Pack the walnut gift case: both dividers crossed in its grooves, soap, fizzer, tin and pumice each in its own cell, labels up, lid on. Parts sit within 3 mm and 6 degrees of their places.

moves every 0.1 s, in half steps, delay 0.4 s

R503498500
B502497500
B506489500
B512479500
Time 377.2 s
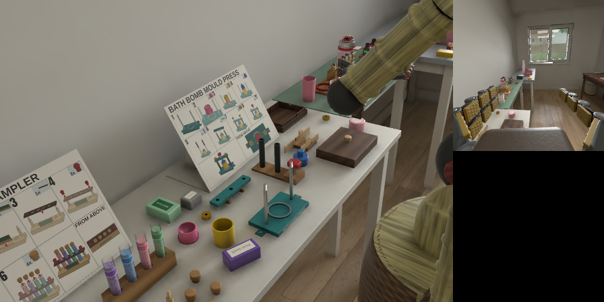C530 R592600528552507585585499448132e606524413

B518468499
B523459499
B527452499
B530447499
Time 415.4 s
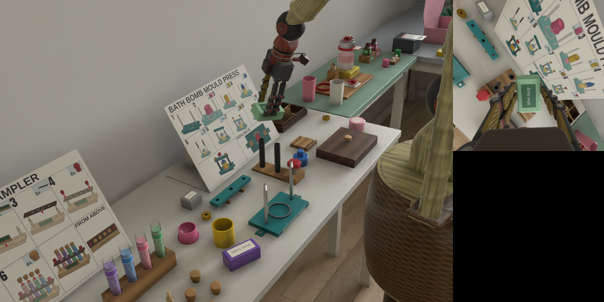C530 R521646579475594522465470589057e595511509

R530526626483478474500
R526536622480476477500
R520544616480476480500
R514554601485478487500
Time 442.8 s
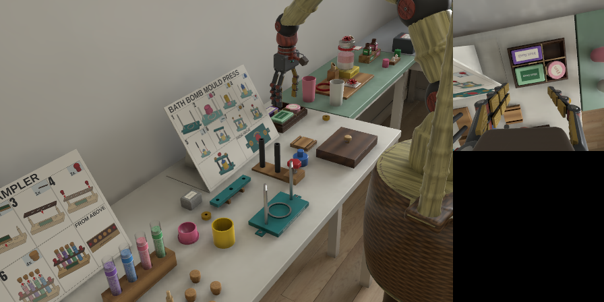C530 R545667633496600506575499567081e588532551

R451474381507532522500
R445482381494532519500
R442488384487530518500
R441490383484530515500
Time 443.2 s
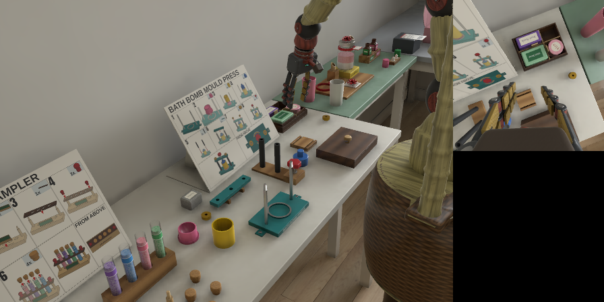C530 R548660613487597522585500552060e594520533

R442492382482530514500
R443492380482530514500
R442496382481530512500
R442498382481530512500
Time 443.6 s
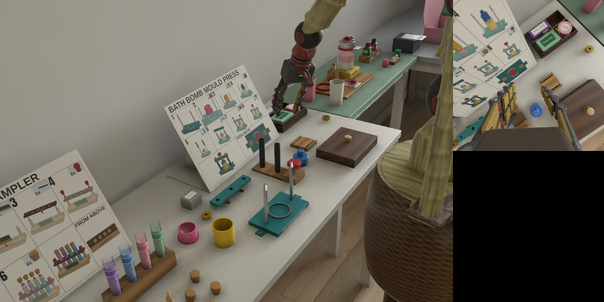C530 R536656588479594527595513530060e596513515

R441502383479530511500
R442506382475530507500
R437512385473532495500
R430516392472532483500
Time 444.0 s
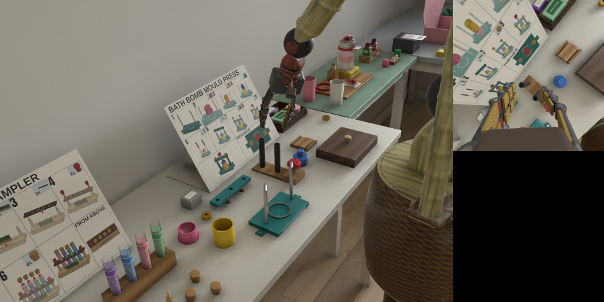C530 R523655562476594522597524506060e595511505

R413524412475532477500
R398530434479530476500
R386534463485526478500
R380536487489522485500
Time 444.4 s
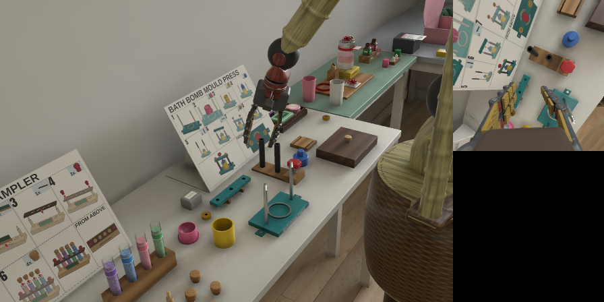C530 R508658534479597512594523475060e584513499

R386536505493520493500
R396536515497516497500
R417534518499514501500
R439536515500512503500
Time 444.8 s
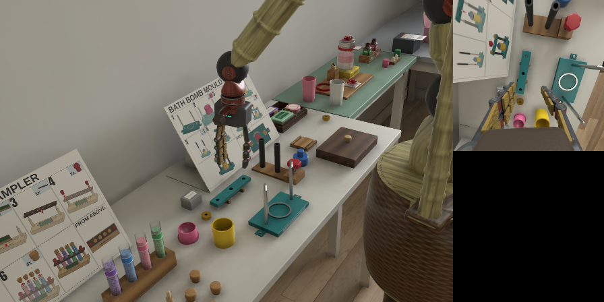C530 R485665523498600502589503454060e558526501

R461530511500508503500
R483524507500504503500
R496512504500502503500
hold
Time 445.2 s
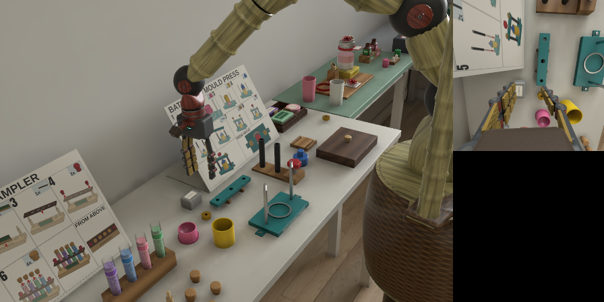C530 R466672525501600500583499444060e545537503

hold
hold
hold
hold
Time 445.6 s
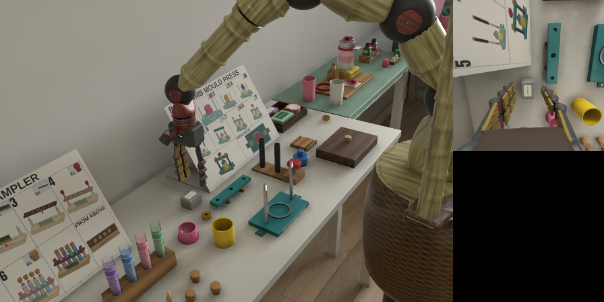C530 R460678526500600500580500441060e541543505

R503498503
hold
hold
hold
hold
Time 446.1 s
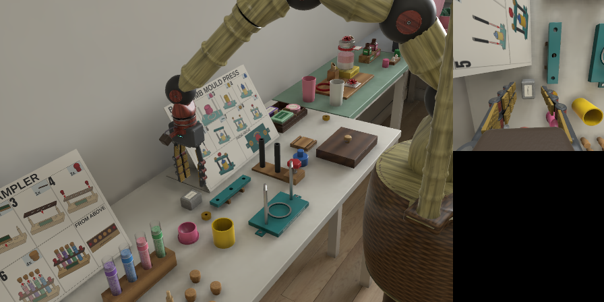C530 R460678526500600500580500441060e540543505

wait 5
R503494500
hold
hold
hold
R503508500
R503520500500502500500
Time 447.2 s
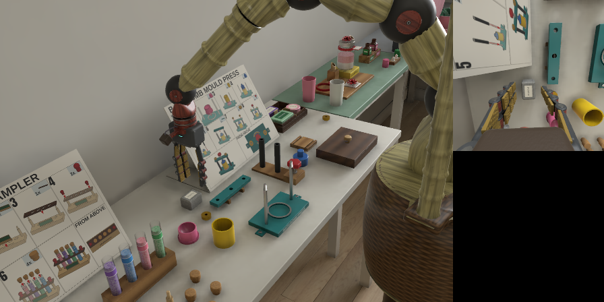C530 R460678527500600500580500441060e540543505

R503530500
R503532500
R506528500499500501500
R504520501499500501470
R503510500
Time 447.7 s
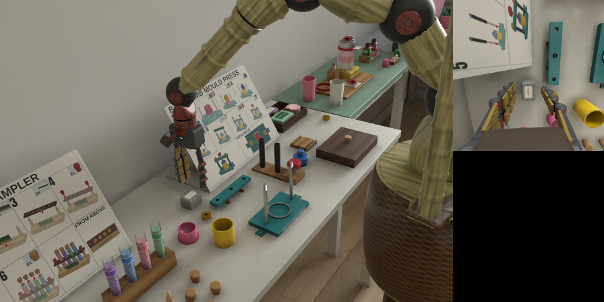C530 R460681527500600500580500440060e539546505

R503506500
hold
R503498500
hold
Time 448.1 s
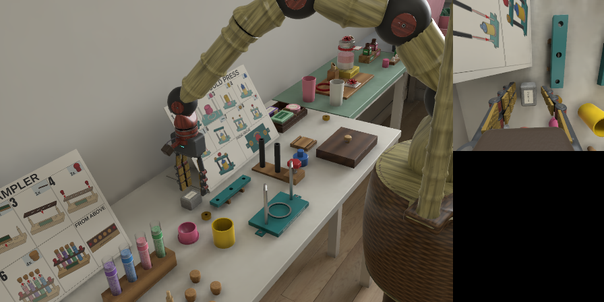C530 R460687527500600500580500440060e537549506

hold
hold
R504478498
R508456500
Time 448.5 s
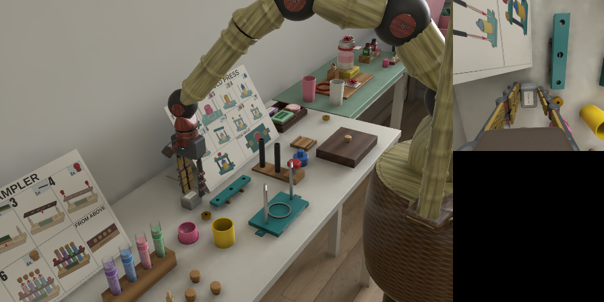C530 R460688527500600500580500440042e537549506

R526424504
R550402510500500503500
R572396521502502507500
R587406537505502512500
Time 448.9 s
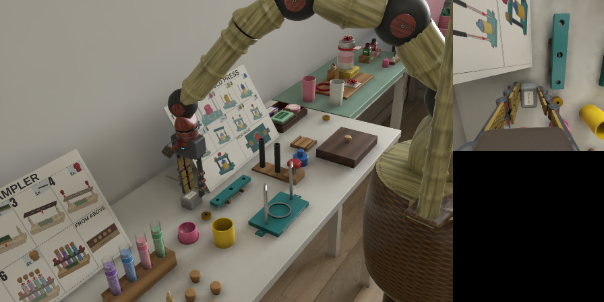C530 R460687527500600500580500440041e537548506

R590422558510500522500
R582432576514500529500
R576444592517502529500
R570454602518502524500
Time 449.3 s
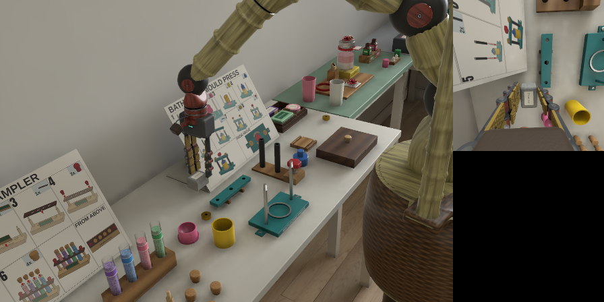C530 R472667530495600501579505439041e556528505

R566464609516502512500
R566470612514502502500
R565476617511502497500
R565480617510502495500
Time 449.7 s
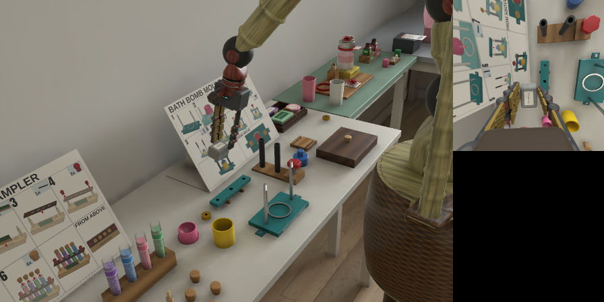C530 R487655544476597510576525441041e575518505

R566484618508502494500
R568488616508502494500
R568488616508504494500
R566490618508504494500
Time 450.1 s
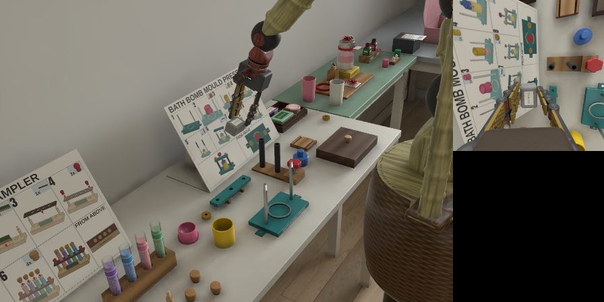C530 R501649568471594519574535443041e585514510

R566492618508502494500
R566494618508502494500
R566498618508502494500
R565502617507502493500
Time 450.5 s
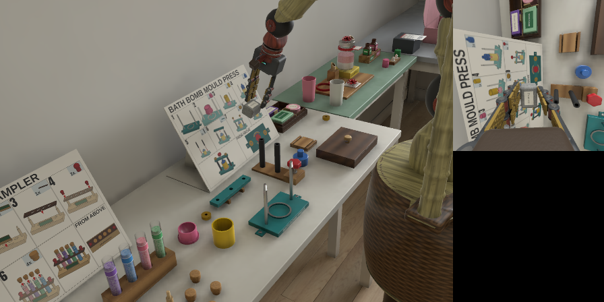C530 R517646596476594525575534443041e590515520

R565506617502502491500
R562512617497502489500
R556520611485502487500
R547524603476502482500
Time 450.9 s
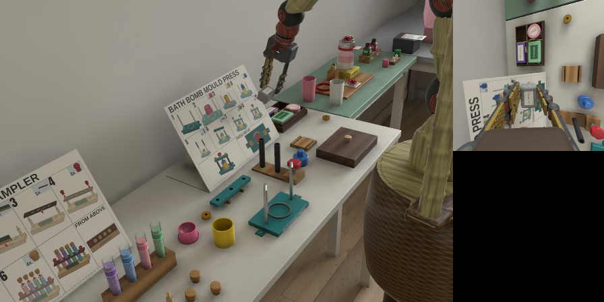C530 R531646621480593529576534444041e592519532

R533530596475502483500
R516536587477502487500
R507540579480500490500
R497546575485500492500
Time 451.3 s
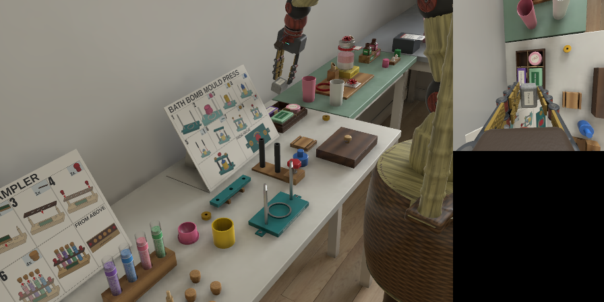C530 R543650645488597521578522441041e590531552

R486558570493500496500
R480562552499500499500
R483558531501500499500
R490540515
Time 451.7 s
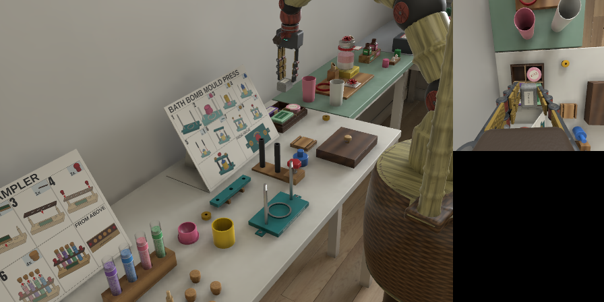C530 R547658664498600503579503438041e586555573

R495526503
R497508497
hold
hold
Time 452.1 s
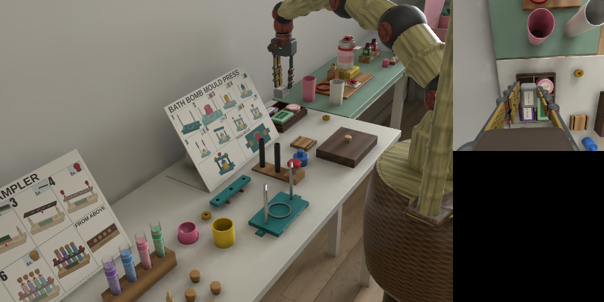C530 R544672675500600499579500438041e582574581

hold
hold
hold
R500496494
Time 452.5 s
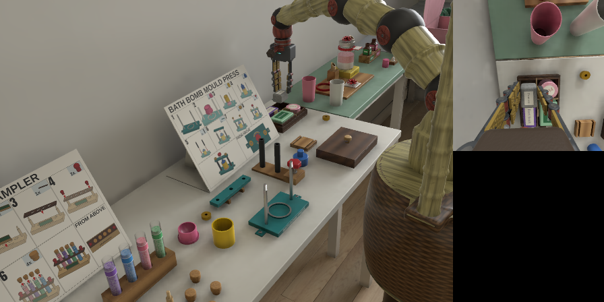C530 R543674676500600501579501438041e582574581

R498496493
R498496493
hold
hold
hold
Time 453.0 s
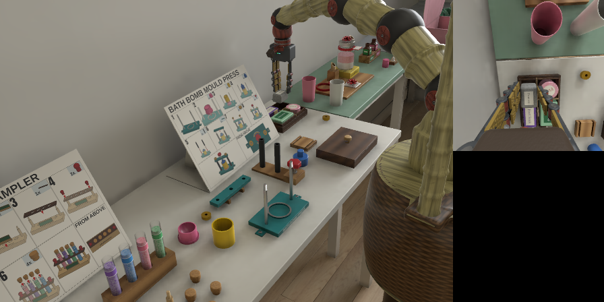C530 R543674675500600500579501438041e582574581

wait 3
R500508494
R498524496
R498536496
R500538497
R500532497501500501500
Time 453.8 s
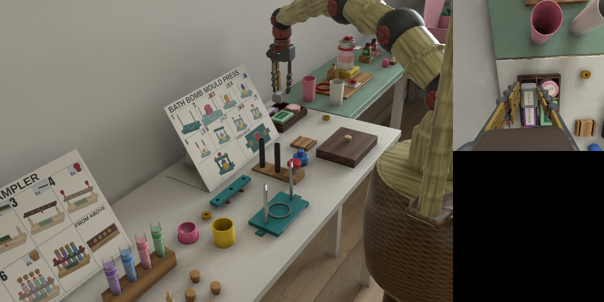C530 R543675675500600501579501438041e582575581

R501526496
R501514496
R501506496500500500510
R501500496500500500503
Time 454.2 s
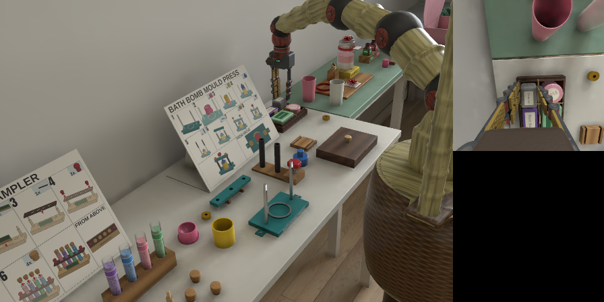C530 R542684675500600500579501438041e581580582

hold
hold
hold
hold
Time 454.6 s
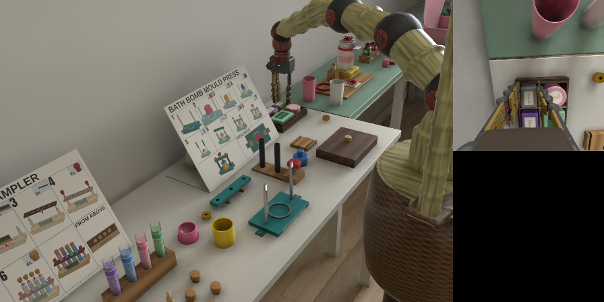C530 R542687675499600500579501438042e581581583

hold
hold
hold
R501476496
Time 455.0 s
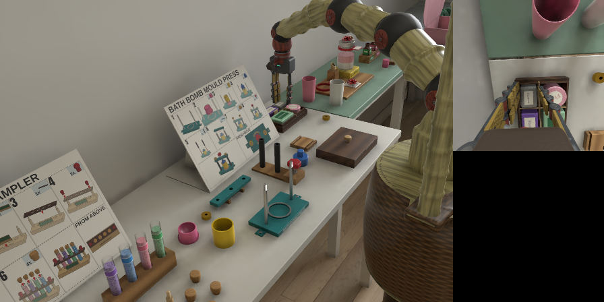C530 R542687675499600500579501438044e581581583

R502456491500498500503
R514438472501488501500
R529434446504478501500
R537438431507474501500
R542456420510474501500
R543474415510474501500
R549480409513474501500
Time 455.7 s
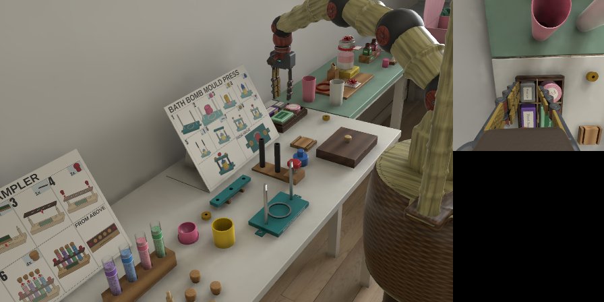C530 R544678672499600501582502443044e584566577

R554482401516474500500
R560484387514472499500
R564484383508472497500
R565488381504472496500
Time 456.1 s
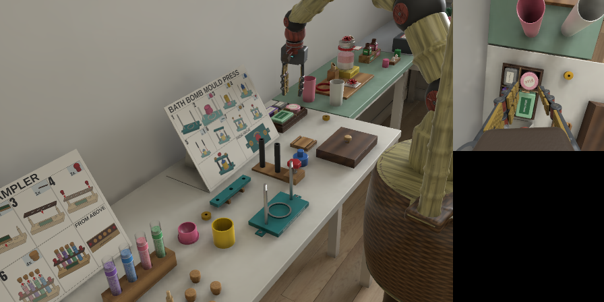C530 R553670655496599509592507461047e590543563

R564492380501470493500
R564496380500470492500
R564498380498470493500
R561504386498470493500
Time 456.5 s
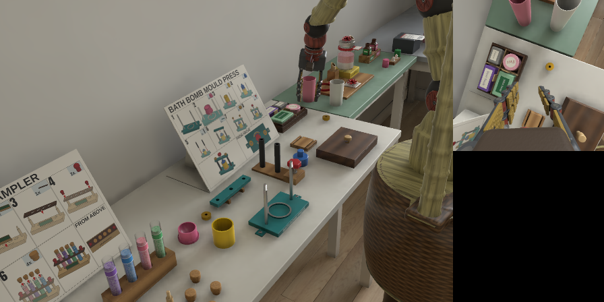C530 R566667631494598519598510481047e599526544

R559508395498470493500
R549516412500472494500
R536522433500476494500
R523524456498482496500
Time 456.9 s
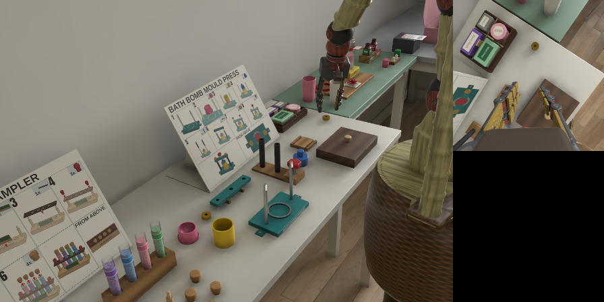C530 R580667605494598519600505504047e607517528

R513520479498488496500
R507512493
hold
R503498497500500500500
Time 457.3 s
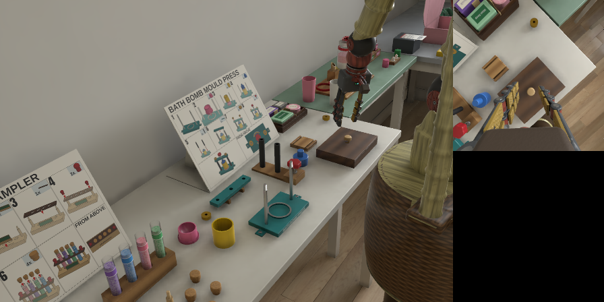C530 R589672588494598519597501523047e610516522

hold
hold
R500504500
R499516499
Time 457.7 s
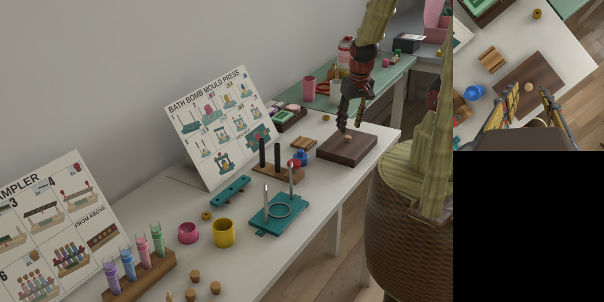C530 R590674587495598518596500527047e610516523

R500528497
R501536499
R501534499
R501528499500498500466
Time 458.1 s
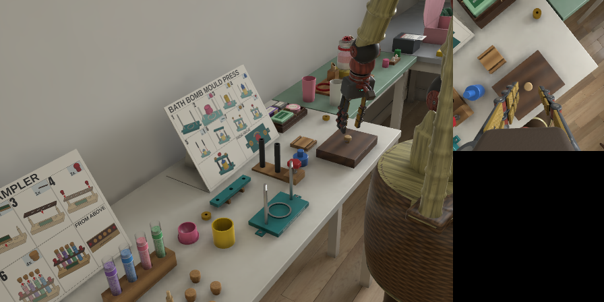C530 R590675587495598518596500527047e610517524

R501518499
R503510497500500500500
R501504499
hold
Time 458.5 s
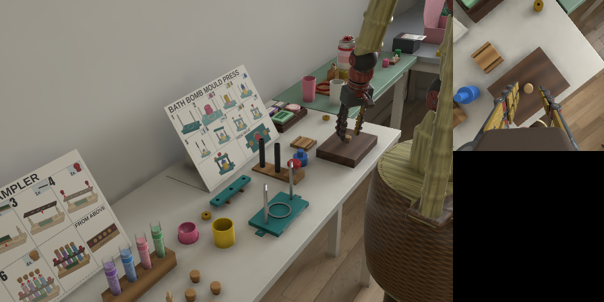C530 R590683587495598518596500527047e608522530

hold
R500496497
hold
hold
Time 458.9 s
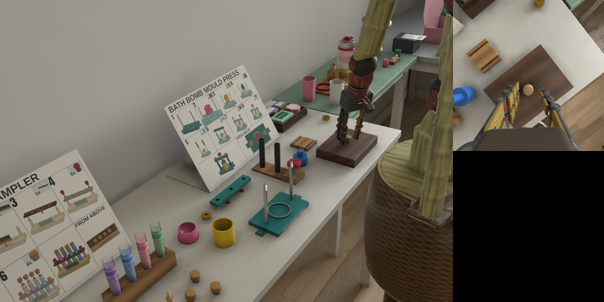C530 R590686587495598517596500527038e607523532

R501496499
hold
hold
R503496500
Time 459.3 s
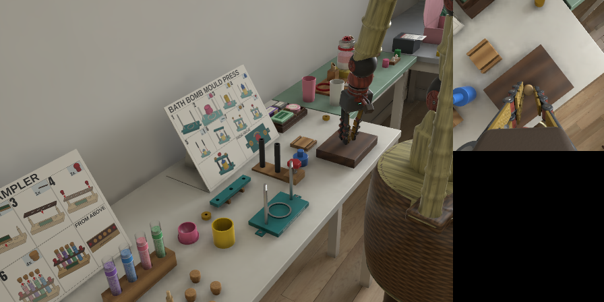C530 R590686587495598517596500528024e607523532

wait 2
R500494500
R501478501
R499458507
R488438535
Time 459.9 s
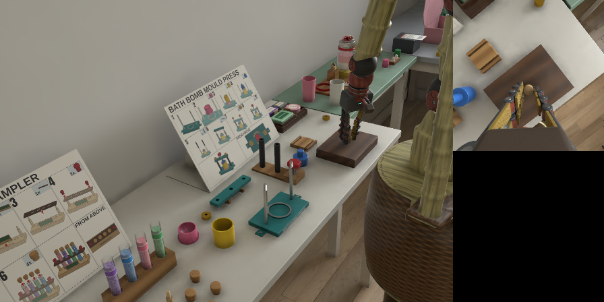C530 R590686587495598517596500527023e607523532

R474426568
R458434599
R447452614
R439466614
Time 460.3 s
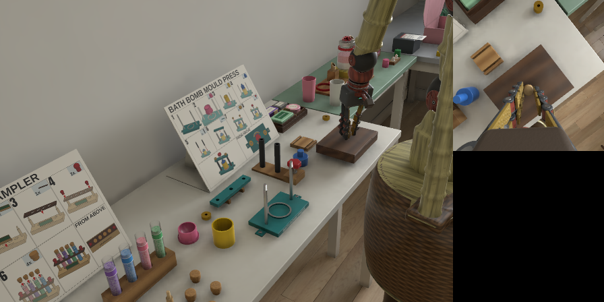C530 R589678590495598518596500527023e608520528

R433472612
R424476606
R420480602503500503500
R411484597
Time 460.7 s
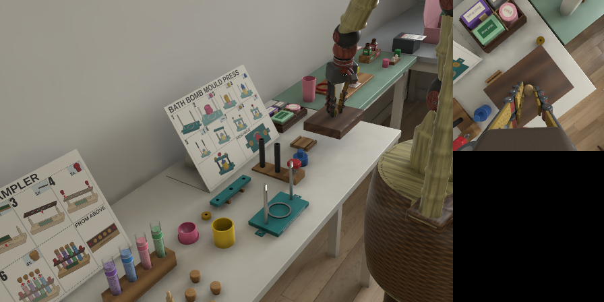C530 R580668610495599516596500527023e606520533

R408488592
R407496581
R413504567
R428512551
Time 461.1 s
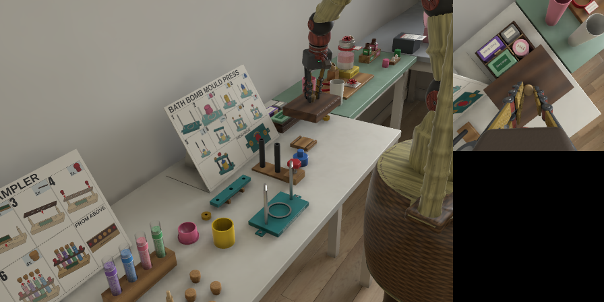C530 R561664636495599516596500527023e596530549

R447518536
R470518519
R488516505
R499506499
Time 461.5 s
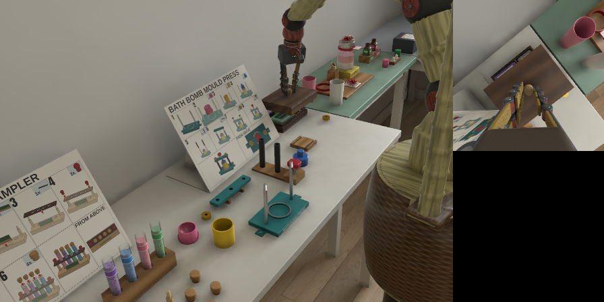C530 R543666652495599516596500527023e585542559

R501500496501500501500
hold
hold
hold
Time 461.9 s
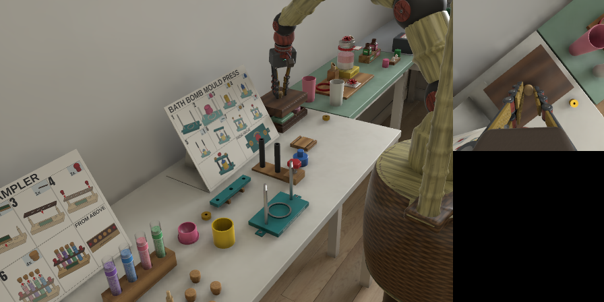C530 R538670655495598517596501528023e583547562

hold
hold
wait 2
R500498497
R501502496
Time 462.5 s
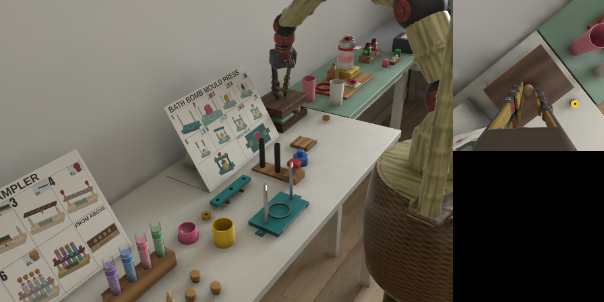C530 R538670655494598517596501528023e583546562

R501506496501498499500
R503506497
R501506496
R500506497
R500506497
R501506499
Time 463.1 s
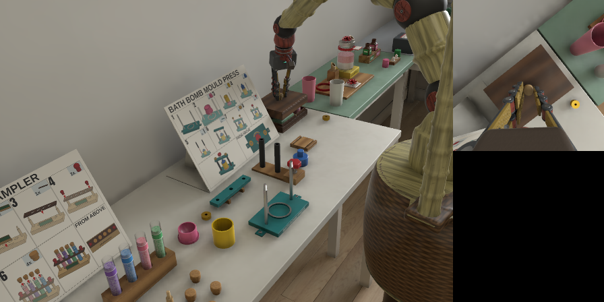C530 R538672655495598518596500528023e583547562

R501504499
R501504499
R500504497
R500504497
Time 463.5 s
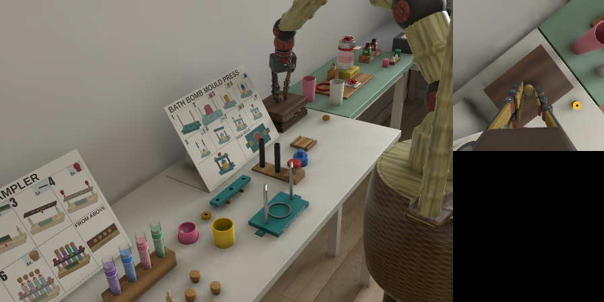C530 R538674655495598518596500528023e582549563

hold
R501498499
R501498499
R501500496
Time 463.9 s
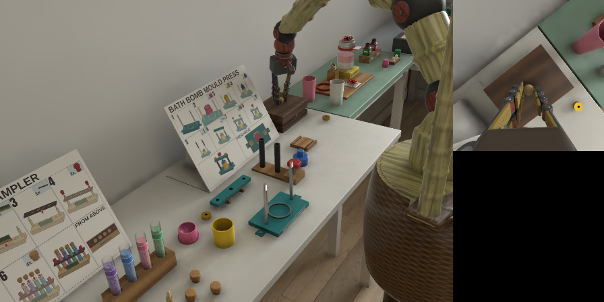C530 R538676655495598518596500528023e582549563

R501500496
R500502497
R500502497
R500502497
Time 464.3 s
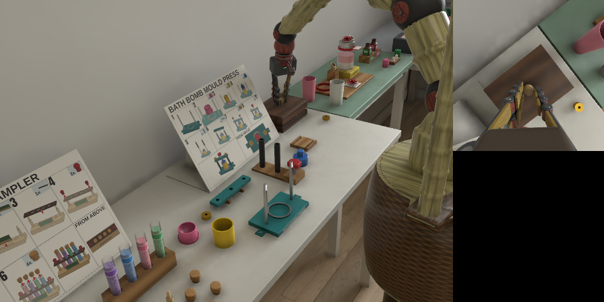C530 R539677655495598518596500528023e582550564

R500502497
R501504499
R501502499
hold
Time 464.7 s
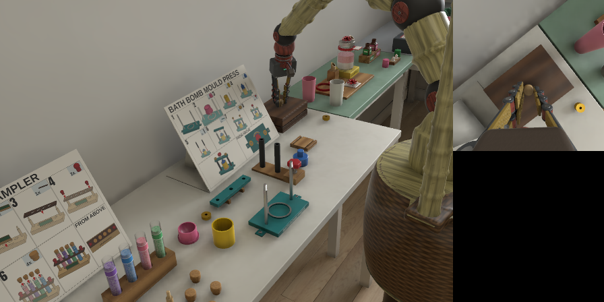C530 R538678655495598518596500528023e582551564

R500496497
hold
hold
hold
hold
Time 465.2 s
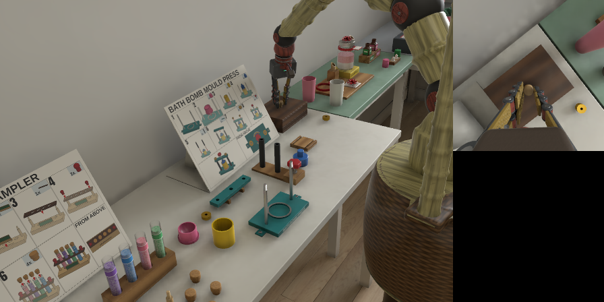C530 R538679655495598518596500528023e581551564

hold
R503496497500500500518
hold
hold
R500496497
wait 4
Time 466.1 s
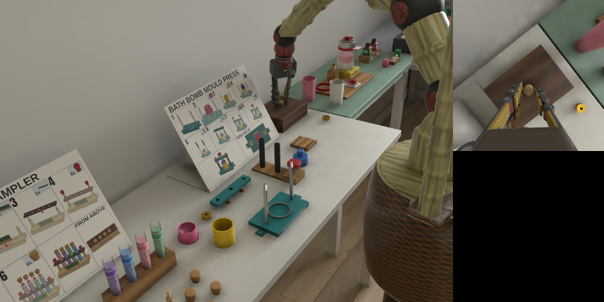C530 R539679655495598518596500528035e581551564

R501484499
R502470494
R505448488
R510434477
R515424468
